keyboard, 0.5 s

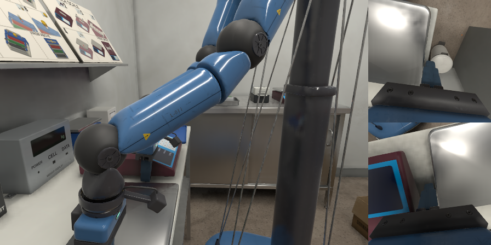R -125 341 649, -11 99 -2, -6 -3 -100, 0. L -147 341 329, -10 99 5, -8 4 -100, 0. Base. Camera 363, 0 25 97, 100 1 0

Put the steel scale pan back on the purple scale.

R> a1 f7 s16 L> d1 f6 w16
